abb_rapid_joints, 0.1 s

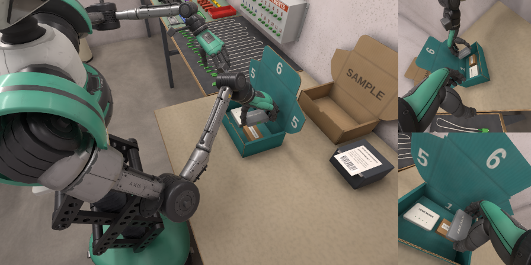R joints 35 13 -38 99 4 -86 40, 542 -56 115, 5 0 -100, 100 -3 5, 75, tips 15 1 124, 21 91 126, 4 91 126, -13 89 122, -27 87 109. L joints 48 61 -46 105 90 -61 -42, 485 195 166, 16 -1 -99, -33 94 -6, 75, tips 15 -2 125, 21 -92 126, 4 -92 126, -13 -92 122, -27 -93 108. Torso joints 341. Base. Camera 189 -517 693, 20 62 -76, 94 -34 -4
T_ROB_R: MoveAbsJ [34.8,12.7,-37.8,99.1,4.4,-86.4,40.2], vmax, fine, tool0;
T_ROB_R: g_MoveTo 75.5;
T_ROB_R: Set_thumb [14.5,0.6,124.2];
T_ROB_R: Set_index [21.3,90.7,125.7];
T_ROB_R: Set_middle [3.7,91.4,125.5];
T_ROB_R: Set_ring [-12.6,89.3,121.5];
T_ROB_R: Set_little [-27.4,86.8,109.1];
T_ROB_L: MoveAbsJ [47.9,60.8,-46.2,105.4,90.3,-61.0,-41.6], vmax, fine, tool0;
T_ROB_L: g_MoveTo 75.1;
T_ROB_L: Set_thumb [14.9,-1.8,124.8];
T_ROB_L: Set_index [20.9,-91.8,125.7];
T_ROB_L: Set_middle [4.2,-91.9,125.5];
T_ROB_L: Set_ring [-13.0,-92.1,122.1];
T_ROB_L: Set_little [-27.5,-93.4,107.7];
Set_torso [341.3];
Set_base [0.0,0.0,0.0];

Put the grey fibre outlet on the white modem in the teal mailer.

T_ROB_R: MoveAbsJ [41.1,9.7,-46.3,92.2,5.6,-84.8,46.7], vmax, fine, tool0;
T_ROB_R: g_MoveTo 60.6;
T_ROB_R: Set_thumb [14.9,14.7,124.8];
T_ROB_R: Set_index [21.2,82.6,126.1];
T_ROB_R: Set_middle [3.3,87.2,125.4];
T_ROB_R: Set_ring [-12.7,88.0,121.6];
T_ROB_L: g_MoveTo 75.2;
T_ROB_L: Set_thumb [14.7,-1.8,124.8];
T_ROB_L: Set_index [20.8,-92.0,125.7];
T_ROB_L: Set_middle [4.2,-92.3,125.5];
T_ROB_L: Set_ring [-13.0,-92.3,122.1];
T_ROB_L: Set_little [-27.1,-93.3,107.5];
Set_base [-0.1,-0.1,0.0];
